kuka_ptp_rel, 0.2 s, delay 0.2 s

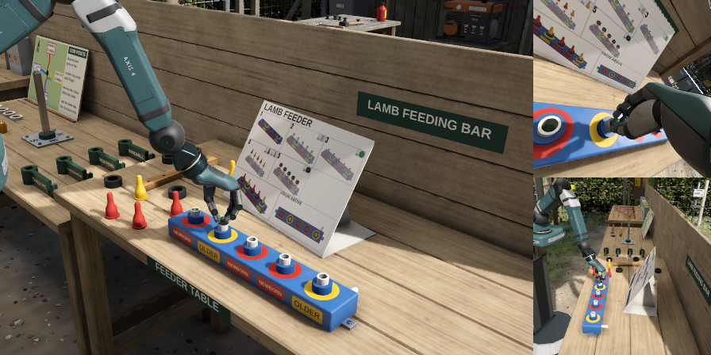R joints 17 44 115 -16 0, 580 -144 102, 0 0 -100, 96 -29 0, 7, tips 15 36 125, 24 59 126, 6 56 126. Torso joints 768. Base. Camera 168 -1169 698, 42 81 -41, 89 -45 1

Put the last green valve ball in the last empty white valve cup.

GRIP(0.0)
